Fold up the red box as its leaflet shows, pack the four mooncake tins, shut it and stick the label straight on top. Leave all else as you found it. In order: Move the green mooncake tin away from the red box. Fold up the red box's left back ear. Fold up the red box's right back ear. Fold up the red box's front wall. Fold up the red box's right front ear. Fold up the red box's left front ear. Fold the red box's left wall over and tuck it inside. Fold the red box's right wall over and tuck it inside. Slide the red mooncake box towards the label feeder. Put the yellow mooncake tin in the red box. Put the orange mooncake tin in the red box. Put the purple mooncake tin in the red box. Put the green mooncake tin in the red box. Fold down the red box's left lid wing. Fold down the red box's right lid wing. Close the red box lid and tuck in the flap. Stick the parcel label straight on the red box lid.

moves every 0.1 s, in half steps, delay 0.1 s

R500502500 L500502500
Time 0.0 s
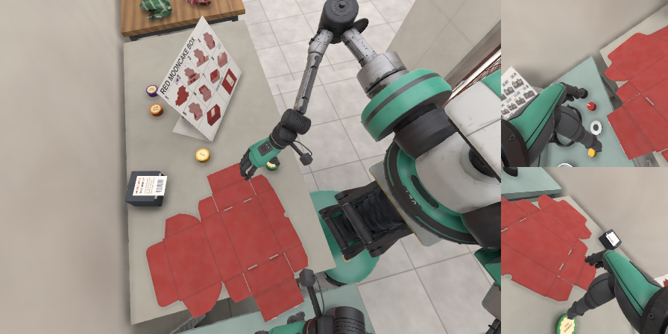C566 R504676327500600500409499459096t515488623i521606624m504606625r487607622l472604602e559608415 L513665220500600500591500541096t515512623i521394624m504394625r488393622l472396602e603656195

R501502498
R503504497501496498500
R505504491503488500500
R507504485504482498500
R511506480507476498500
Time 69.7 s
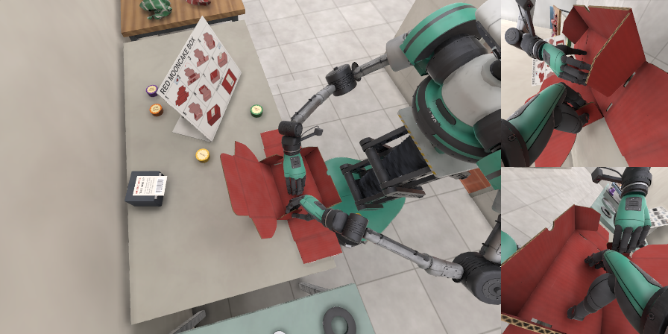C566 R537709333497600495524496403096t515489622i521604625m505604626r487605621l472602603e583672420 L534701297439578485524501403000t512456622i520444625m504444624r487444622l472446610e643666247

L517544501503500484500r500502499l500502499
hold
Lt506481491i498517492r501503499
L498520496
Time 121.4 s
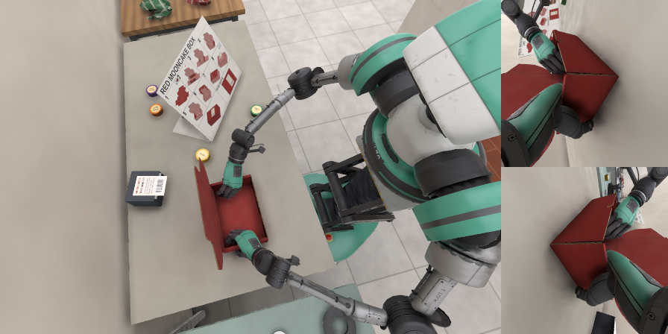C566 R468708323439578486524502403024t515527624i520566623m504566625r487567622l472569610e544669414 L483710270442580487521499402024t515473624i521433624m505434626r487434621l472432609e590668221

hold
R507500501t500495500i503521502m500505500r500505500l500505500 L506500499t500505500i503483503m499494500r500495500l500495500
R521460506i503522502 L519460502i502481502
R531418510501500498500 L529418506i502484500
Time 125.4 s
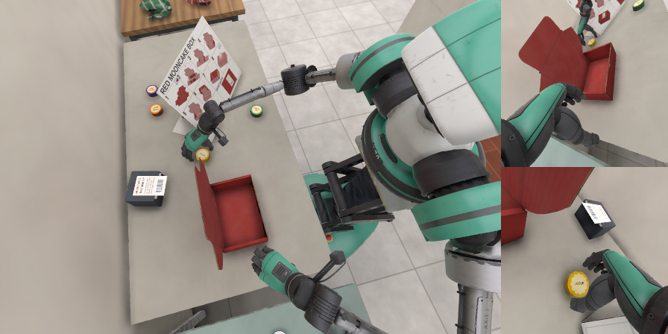C566 R443704359498600505412501452075t515502624i521591625m504592625r487593622l474590609e537662411 L514676255501600500577499436080t514500624i521406626m504405626r488405621l473406608e605647205

hold
R500502500
Rt500503500i500497500m500497500r500498500l499498500
Rt500509500i500491500m500492500r500493500l499492500
Rt500512500i500487500m500488500r500489500l499490500
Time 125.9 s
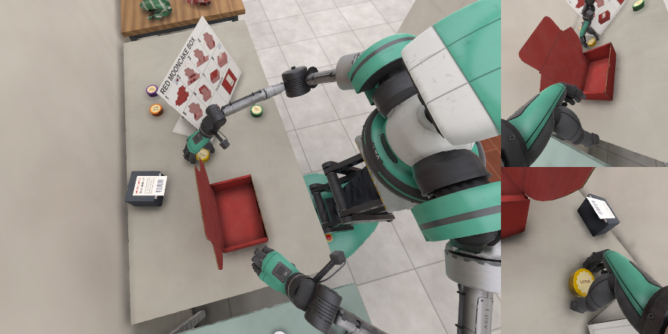C566 R443708359498600504412500452074t515502624i521591625m504592625r487592622l474589609e538663411 L514676255501600500577499436080t514500624i521406626m504405626r488405621l473406608e605647205

Rt500512500i500487500m500488500r500489500
Rt500511500i500495500m500489500r500489500l500498499
Rt500498500i499500500m500495500r500495500l500497500
Rt500502500i500498500m500500499r500494500l500497500
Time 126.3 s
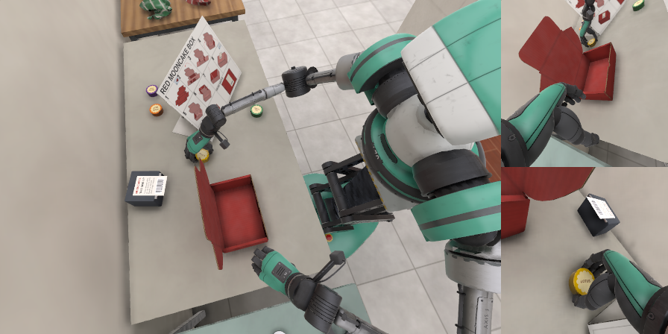C566 R443708359498600504412500452052t515512625i521579625m504579626r487580622l473579609e538663411 L514676255501600500577499436080t514500624i521406626m504405626r488405621l473406608e605647205

Rt501511499i500493500m500498499
Rt501521498i500490499m500496499
Rt501521497i499490499m500495499
Rt501521497i499487498m500492499r500498500l500498500
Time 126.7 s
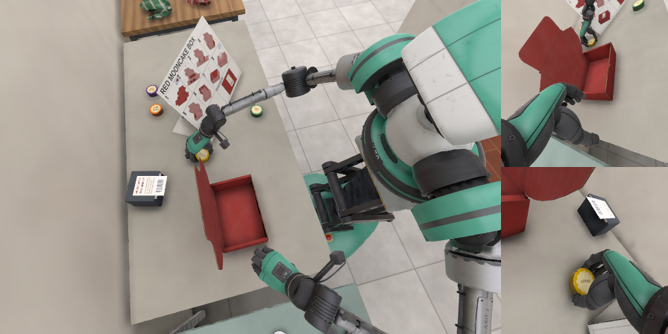C566 R443708359498600504412500452051t515513625i521579626m504579625r487574622l473576609e538663411 L514676255501600500577499436080t514500624i521406626m504405626r488405621l473406608e605647205

Ri499486498r500497500l500497500
hold
Rm501492498
hold
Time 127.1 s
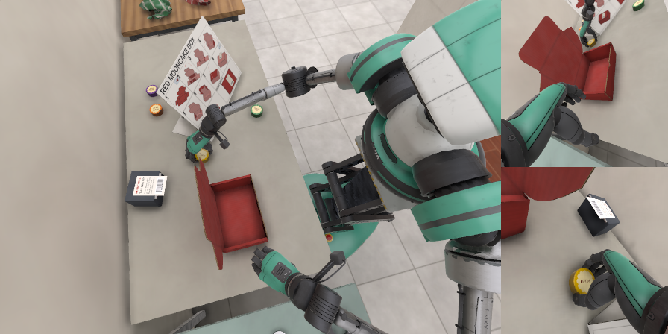C566 R443708359498600504412500452050t515514625i521579626m504578626r487571622l473573609e538663411 L514676255501600500577499436080t514500624i521406626m504405626r488405621l473406608e605647205

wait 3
R500500500
hold
hold
R498452499
R497404497502500501500
R497370497502496501500
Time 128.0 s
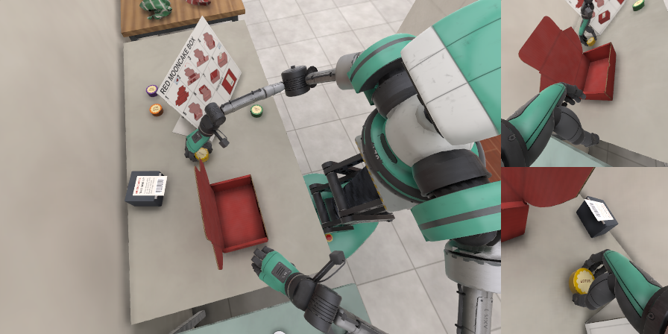C566 R442702359498600504412500452050t515514625i521579626m504578626r488571622l473573609e537663411 L514676255501600500577499436080t514500624i521406626m504405626r488405621l473406608e605647205

R500372500500492500500
R499368502500488500500
R500368500500484500500
R505366494500482500500e468442495
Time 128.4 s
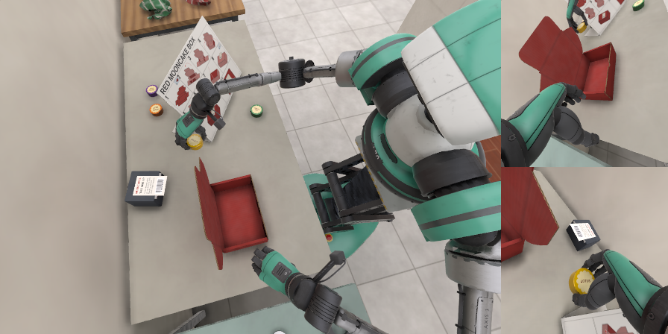C566 R442676359497600505415500447050t515514625i521579626m504578626r488571622l473573609e533655413 L514676255501600500577499436080t514500624i521406626m504405626r488405621l473406608e605647205

R517370488498480499500e473442496
R548390479498476499500
R579416466500472500500
R605454454501470498500t500521496
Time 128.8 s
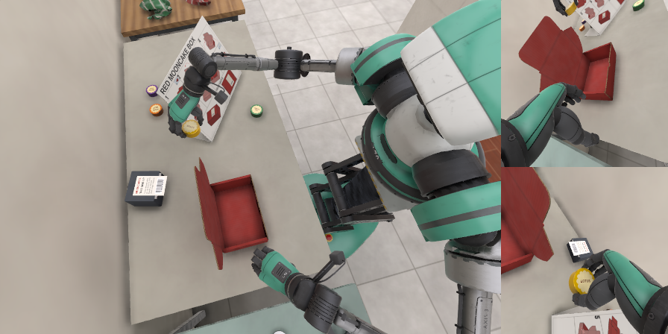C566 R449651355496600504425500434050t515514625i521579626m504578626r487571622l473573609e528645412 L514676255501600500577499436080t514500624i521406626m504405626r488405621l473406608e605647205

R620480448501472498500
R625500444500472497500
R625502444498472499500
R625504444498472499500
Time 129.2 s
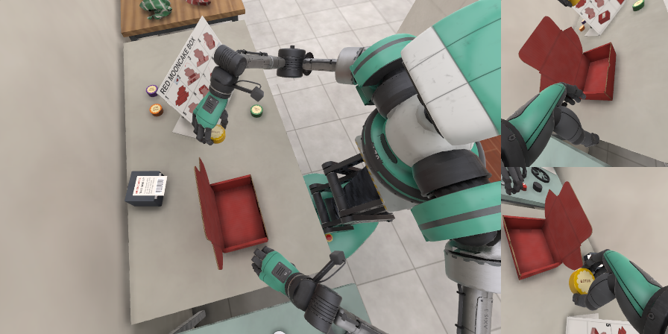C566 R472647345495600504439500421050t515514624i521579626m504578626r487571622l473573609e531647416 L514676255501600500577499436080t514500624i521406626m504405626r488405621l473406608e605647205

R622504442500472497500
R605504431500466497500
R578504417500458497500
R528506409500446497500
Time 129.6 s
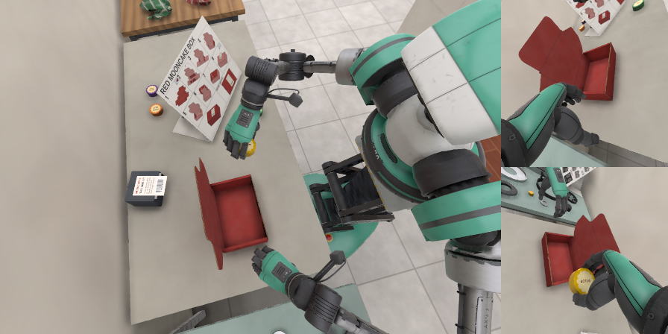C566 R495647333494600503458500409050t515514624i521579626m504578626r487571622l473573609e532650416 L514676255501600500577499436080t514500624i521406626m504405626r488405621l473406608e605647205

R479510411500440497500
R451528421498440499500
R446554433498446499500
R461592456498460499500
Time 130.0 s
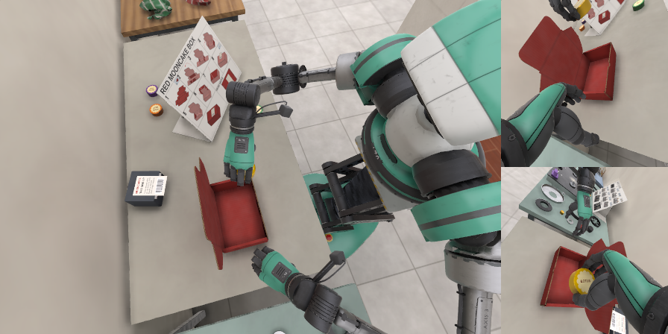C566 R491650316494600501497501400050t515514624i521579626m504578626r487571622l473573609e526650401 L514676255501600500577499436080t514500624i521406626m504405626r488405621l473406608e605647205

R478620477497474500500
R491638492499482502500
R497630500499486502500
R502586501
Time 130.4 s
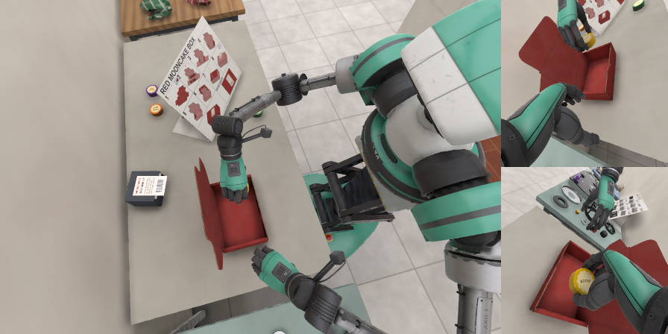C566 R487673311495600500517501401050t515514624i521579626m504578626r487571622l473573609e527656395 L514676255501600500577499436080t514500624i521406626m504405626r488405621l473406608e605647205

R500536503500498500500
R500504500
hold
hold
R502532501
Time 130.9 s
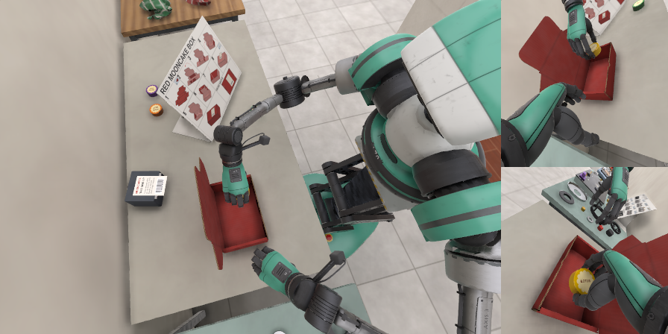C566 R487681311495600500519501402050t515514624i521579626m504578626r487571622l473573609e530660396 L514676255501600500577499436080t514500624i521406626m504405626r488405621l473406608e605647205

R503564503500498500500
R506584502
R504580501
R502572501
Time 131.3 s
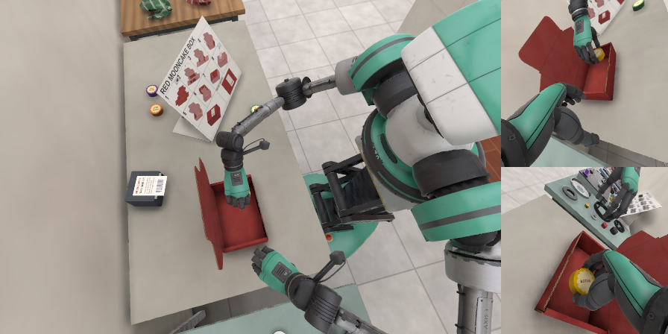C566 R487691311495600500519501402050t515514624i521579626m504578626r487571622l473573609e532664397 L514676255501600500577499436080t514500624i521406626m504405626r488405621l473406608e605647205

R502562501
R502552501
R503544500t501515498i500490499m500494499
R500528500t500505500i500497500m500498500
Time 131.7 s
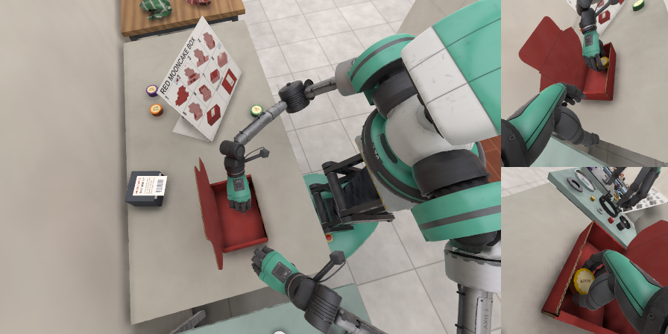C566 R487704311495600500519501402050t515514624i521579626m504578626r487571622l473573609e536668397 L514676255501600500577499436080t514500624i521406626m504405626r488405621l473406608e605647205

Rt500499500i500501500m500501500r500501500l500501500
R500500500t500499500i500501500m500501500r500502500l500502500
Rt500499500i500502500m500502500r500503500l500503500
Rt500498500i500502500m500502500r500503500l500503500
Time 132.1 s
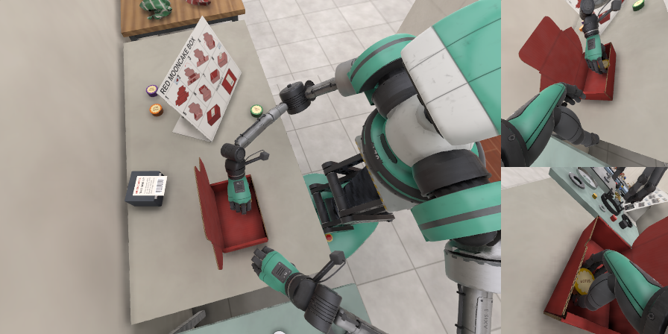C566 R487707311495600500519501402054t515512625i521580626m504580626r487572622l472574609e536669397 L514676255501600500577499436080t514500624i521406626m504405626r488405621l473406608e605647205

Rt500495500i500506500m500505500r500507500l500507500
Rt500493500i500508500m500508500r500514500l501512500
Rt500495500i500506500r500514500
hold
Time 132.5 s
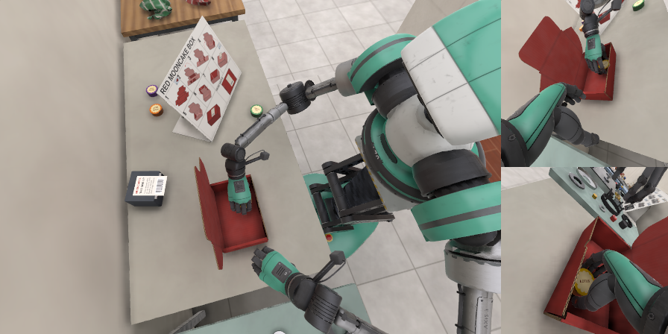C566 R487707311495600500519501402063t515507625i521586626m504585626r487580622l472582609e536669397 L514676255501600500577499436080t514500624i521406626m504405626r488405621l473406608e605647205

Rr500503499
hold
Rl500501500
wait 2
R500464500497500500500l499502500
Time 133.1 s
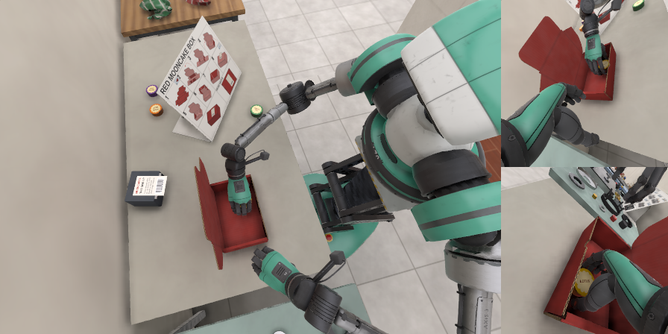C566 R487707311495600500519501402069t515505625i521589626m504589626r487589621l473589609e536669397 L514676255501600500577499436080t514500624i521406626m504405626r488405621l473406608e605647205

R500426500
R497396500e472462506
R501396506t500496500i500504500m500504500r500505500l500505498
R503396525501508498500t500495500i500506500m500506500r500506500l500506498
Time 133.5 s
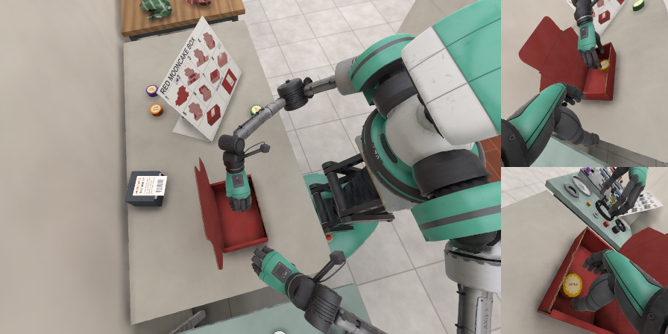C566 R487691311494600498519499402069t515505625i521589626m504589626r487589621l473589609e534665398 L514676255501600500577499436080t514500624i521406626m504405626r488405621l473406608e605647205

R505404551500518497500l500506498
R507420580500532497500
R510438601500540497500
R513450614501544496500
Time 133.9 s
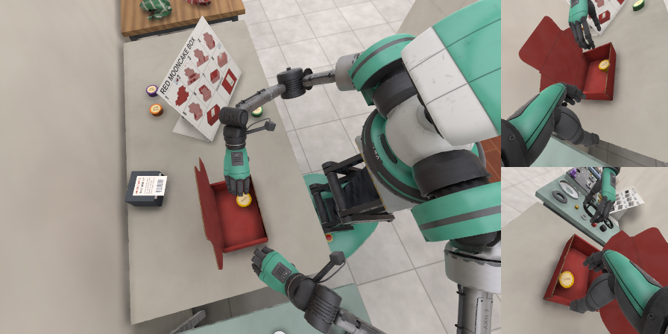C566 R488673323495600499504499400080t515500625i521594626m504594626r487594621l473595607e532659406 L514676255501600500577499436080t514500624i521406626m504405626r488405621l473406608e605647205

R513452617499544494500
R513452617499544494500
R513452617499544494500
R512452615501544496500
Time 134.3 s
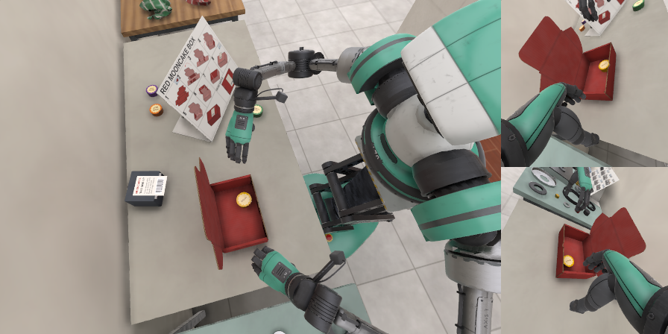C566 R492663346498600499474498404080t515500625i521594626m504595626r487594621l473595607e542656425 L514676255501600500577499436080t514500624i521406626m504405626r488405621l473406608e605647205

R513456608501542496500
R507472570501528496500
R503490528
hold
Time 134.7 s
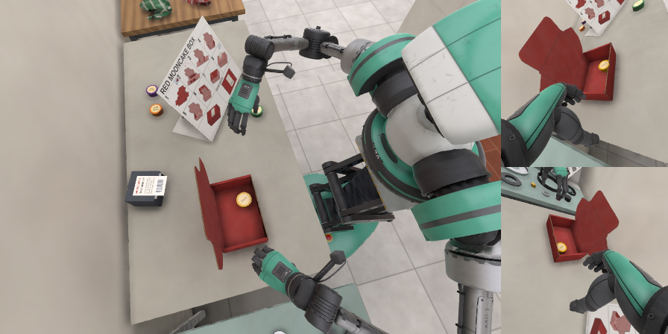C566 R494655364500600499451499413080t515500625i521594626m504595626r487594621l473595607e554647440 L514675255501600500577499436080t514500624i521406626m504405626r488405621l473406608e605647205

R498502499
hold
hold
B499497502
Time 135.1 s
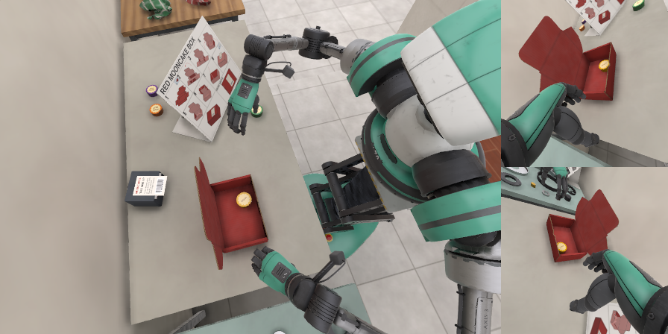C566 R494655364500600500452500413080t515500625i521594626m504595626r487594621l473595607e554647440 L514676255501600500577499436080t514500624i521406626m504405626r488405621l473406608e605647205

B497494505
B496490507
B495487509
B494483511
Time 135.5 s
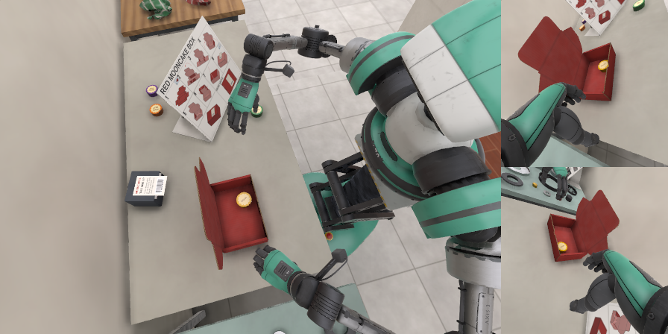C566 R494655365500600500453500412080t515500625i521594626m504595626r487594621l473595607e553647442 L515676256501600500578499437080t514500624i521406626m504405626r488405621l473406608e607647207

B492480514
B491477517
B490474519
B489471521
